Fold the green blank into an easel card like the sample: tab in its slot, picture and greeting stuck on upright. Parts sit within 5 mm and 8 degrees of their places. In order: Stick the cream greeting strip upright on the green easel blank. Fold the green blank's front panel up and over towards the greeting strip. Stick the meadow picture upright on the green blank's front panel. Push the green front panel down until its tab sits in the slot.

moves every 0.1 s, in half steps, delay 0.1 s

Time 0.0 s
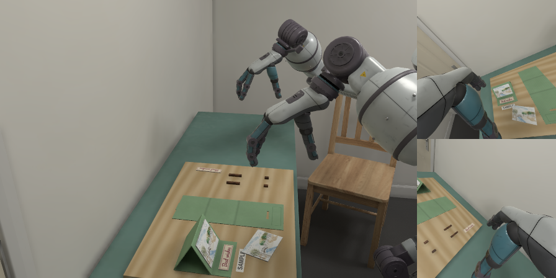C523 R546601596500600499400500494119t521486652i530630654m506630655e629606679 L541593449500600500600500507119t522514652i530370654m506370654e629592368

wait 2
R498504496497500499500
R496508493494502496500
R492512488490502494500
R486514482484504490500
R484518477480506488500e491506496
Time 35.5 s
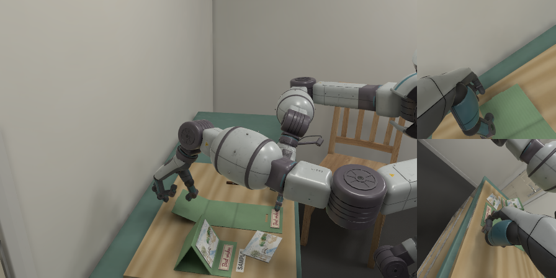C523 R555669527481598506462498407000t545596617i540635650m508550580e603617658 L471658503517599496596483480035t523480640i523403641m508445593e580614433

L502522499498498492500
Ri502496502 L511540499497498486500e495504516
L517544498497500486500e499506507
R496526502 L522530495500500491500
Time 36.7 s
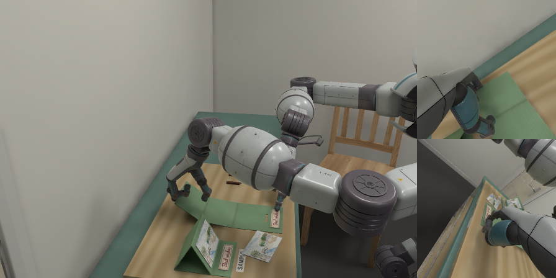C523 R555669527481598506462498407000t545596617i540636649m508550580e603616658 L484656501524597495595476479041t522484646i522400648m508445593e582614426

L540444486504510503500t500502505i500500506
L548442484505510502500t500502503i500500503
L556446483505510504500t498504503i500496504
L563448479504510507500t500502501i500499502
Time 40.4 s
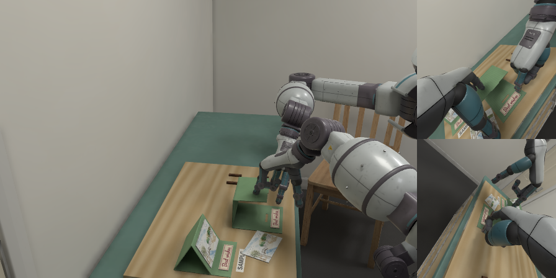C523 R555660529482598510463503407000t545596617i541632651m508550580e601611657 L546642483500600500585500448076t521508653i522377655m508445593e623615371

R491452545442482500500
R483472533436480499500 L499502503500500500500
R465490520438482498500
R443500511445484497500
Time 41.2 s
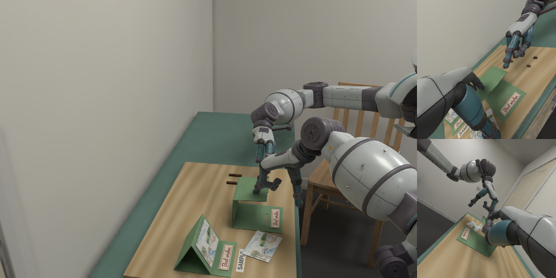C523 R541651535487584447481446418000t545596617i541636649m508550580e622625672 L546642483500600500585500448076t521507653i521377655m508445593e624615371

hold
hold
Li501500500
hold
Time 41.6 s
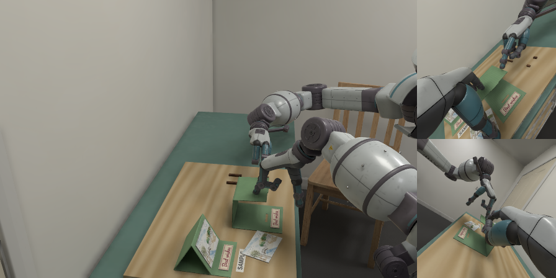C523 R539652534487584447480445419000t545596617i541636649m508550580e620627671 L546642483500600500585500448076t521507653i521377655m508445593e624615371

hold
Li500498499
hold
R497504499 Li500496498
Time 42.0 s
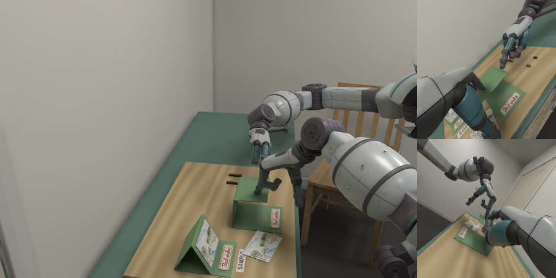C523 R539652534487584447480445419000t545596617i541636649m508550580e620627671 L546642483500600500585500448074t521507653i522380656m508445593e624615371

R495514496 Li499495497
R497522495 L498496496t500498500i499497498
R502524495 L496482488t500494500i500501499
R504518498 L494470479t500491500i500504499
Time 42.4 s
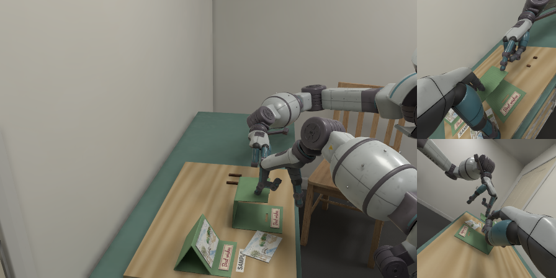C523 R539654534487584447480445419000t545596617i541636649m508550580e620628670 L546642483500600500585500448072t521506653i521382656m508445593e624615371

R504510498i499500500 L486470469500498500500t500490500i500504498
L476480458500496500500t500490500i500503498
L459494442499494498500t500490499i500504499
Ri500499501 L450518433499494498500t500491496i500507500
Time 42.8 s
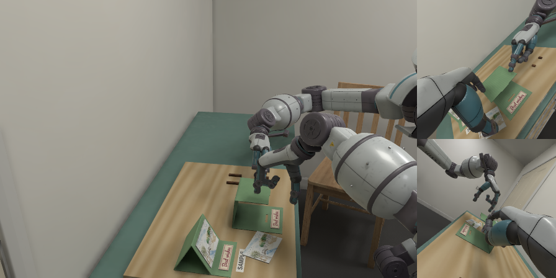C523 R539656533487584447480445419000t545596617i540637649m508550580e620629670 L542637476500600500586500449056t521493653i522388655m508445593e626613370

L453550439499494498500t500494495i500510495e520514487
L467578456i500506498e520524490
L482588478t500498496i500504495e518526491
L494584492t500500503i500500501m500500499
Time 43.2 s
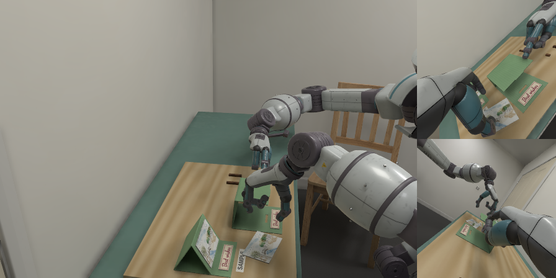C523 R539656533487584447480445419000t545596617i540636650m508550580e620629670 L534647465502600500588498452043t522485648i522398652m508445593e629615367

L500568500t500503504i500501497m500501500
L501546502t500500499m500501500
L501524502t499498496i500500498
Lt498498496i500500499
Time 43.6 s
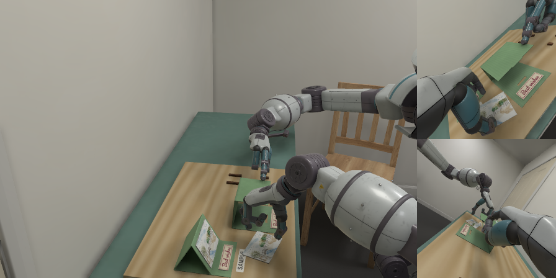C523 R539656533487584447480445419000t545596617i540636650m508550580e620630670 L534659465501600500588499452042t522485649i522400649m508446593e631621367

Lt500500498m500499500
Ri500499500
Lt501500500
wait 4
L503498501
L503496501
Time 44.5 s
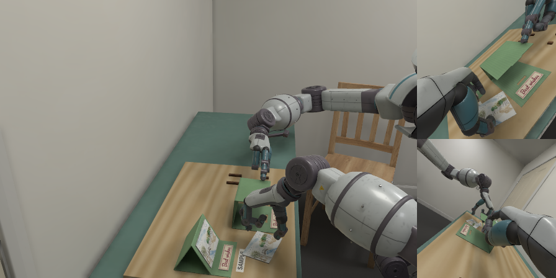C523 R539656533487584447480445419000t545596617i540636650m508550580e620630670 L534660465501600500588499452041t522484647i522400648m508445593e632621367

hold
hold
hold
L501522497500498500500
L500542496
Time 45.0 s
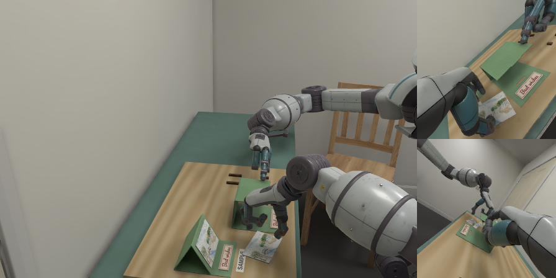C523 R539656533487584447480445419000t545596617i540636650m508550580e620630670 L534659465501600500588499452041t522484647i522400648m508445593e632621367

L501546493500498500500
L497532495500498500500
L501522497
L500518500
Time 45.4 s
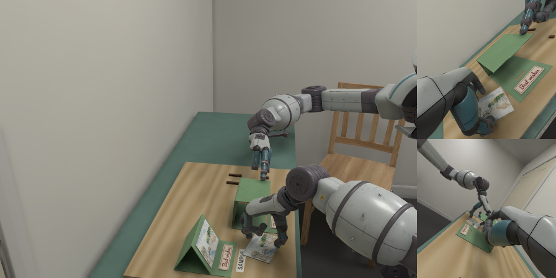C523 R539656533487584447480445419000t545596617i540636650m508550580e620630670 L534667464501600500588499453041t522484647i522400648m508445593e633624366

L500516500
L500514500
L500510500
Lt500499497i500501497
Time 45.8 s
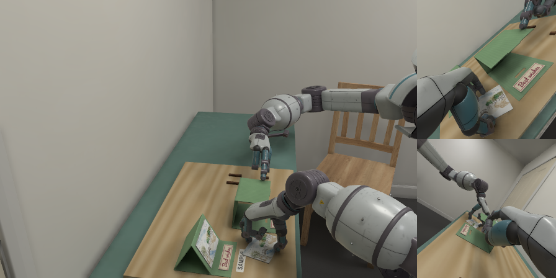C523 R539656533487584447480445419000t545596617i540636650m508550580e620630670 L534670464501600500589499453041t522484647i522400648m508445593e633625366

L500512500t502495492i502505492
L500514500t502495492i502506492
L500512500t501496494i500502500
L501510502t500496502i500507502m500500499
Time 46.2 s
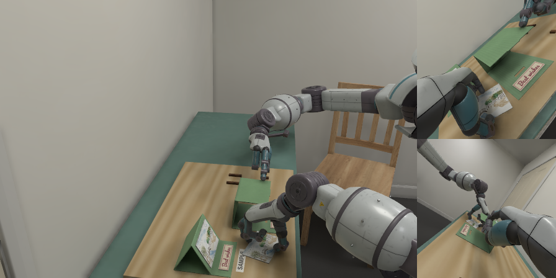C523 R539656533487584447480445419000t545596617i540636650m508550580e620630670 L534671463501600500589499454040t523483641i523399641m508445593e634626366

Lt500492502i501510502m500501496
Lt500489501i501512500
Lm500500496
Lt501489498i502512497m500500496
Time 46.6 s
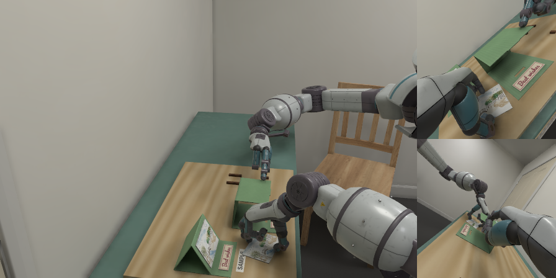C523 R540656533487584447480445419000t545596617i540636650m508550580e620630670 L534671464500600500589500454039t522483643i522400644m508446589e634626366

L500514500m500500496
Lm501500496
hold
L499510503m500500496
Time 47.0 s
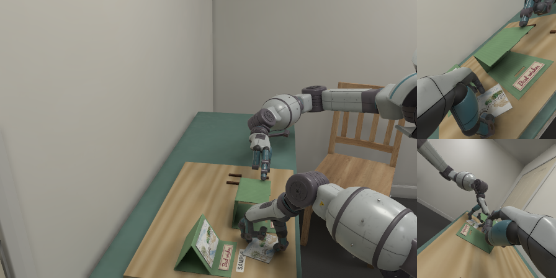C523 R540656533487584447480445419000t545596617i540636650m508550580e620630670 L534671463501600500589499454039t523482643i523400643m509446584e633626366

L501504502
L501498502m500499497e503492496
L501490502
L499476498
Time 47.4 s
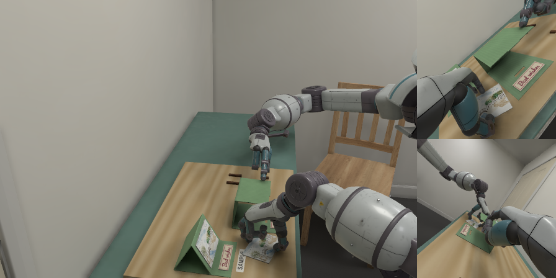C523 R539656533487584447480445419000t545596617i540636650m508550580e620630670 L534671463502600500589498454039t523482643i523400643m509445580e633625366

L499460494
Ri500500499 L496446488
L496436488
L495426487
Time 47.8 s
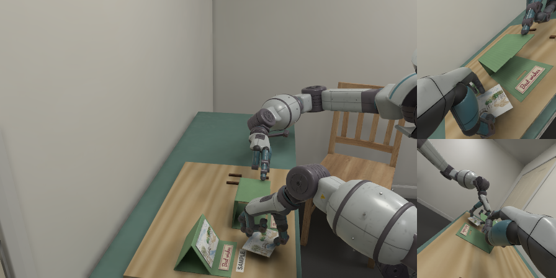C523 R539656533487584447480445419000t545596617i540636649m508550580e620630670 L534664463501600500588499453039t523482643i523400643m509445580e633622366

L498412487500498500500e495462498
Ri500500501 L497402495498492501500e487458502
L497402508498484501500e476458510
Ri500499501 L495424539500476500500
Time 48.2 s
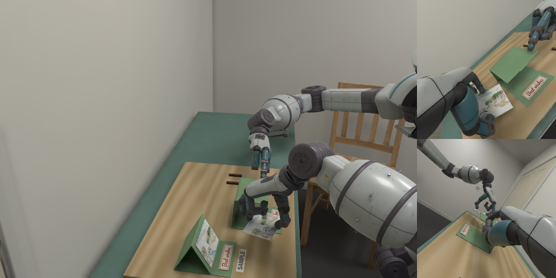C523 R539656533487584447480445419000t545596617i540637649m508550580e620629670 L533647460501600500590499455039t523482643i523400643m509445580e632616366

L491454570500474500500
Ri500498501 L490484595500474500500
L490498604498476501500e418494564
L497508600498482501500e425494565
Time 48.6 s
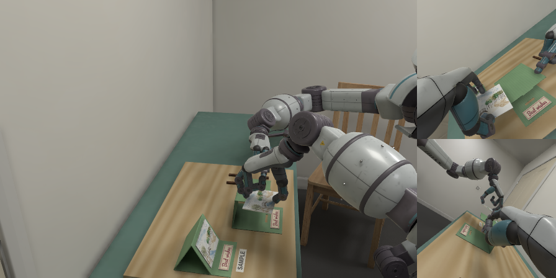C523 R539656533487584447480445419000t545596617i540637649m508550580e620630670 L532636472501600500596499471039t523482643i523400643m509445580e621612373

L504514592498488501500e439498556
L508518577
L509518558
L507512537
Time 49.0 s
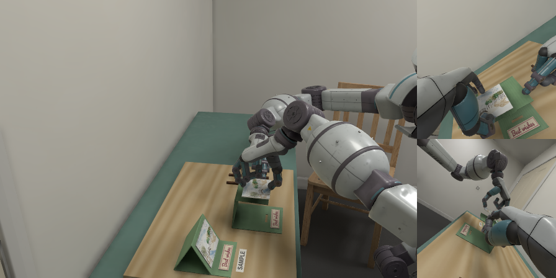C523 R539656533487584447480445419000t545596617i540636650m508550580e620629670 L532638490501600499598499480039t523482643i523400643m509445580e608612384

L505508518
R500500500i499499500
hold
Lt499490497m500499499
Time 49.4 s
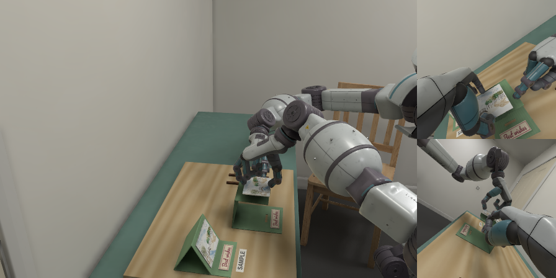C523 R539656533487584447480445419000t545596617i540636650m508550580e620629670 L533640495500600499598499480039t523482643i523400643m509445580e605613387

hold
hold
L491510509504500500500
L485518519509500500500
Ri501500500 L487522518507500501500
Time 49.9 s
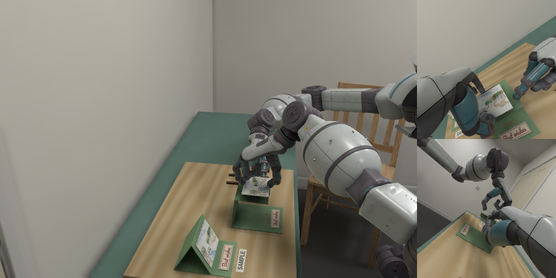C523 R539656533487584447480445419000t545596617i540636650m508550580e620629670 L532641496500600501598500480040t523482643i523400643m509444579e605613388

L494516510
L500514504503500501500
L502512504
L500510504
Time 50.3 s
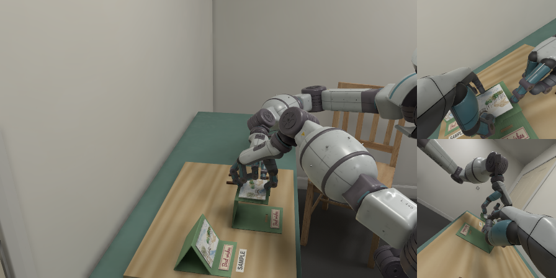C523 R539656533487584447480445419000t545596617i540636649m508550580e620629670 L531644499500600504598501480040t523482643i523400643m509444579e605616389

L500508504
L499506503
Ri499499501 Lt499492498i501510499
L500500500t500497500i501503500
Lt500500501i500500501
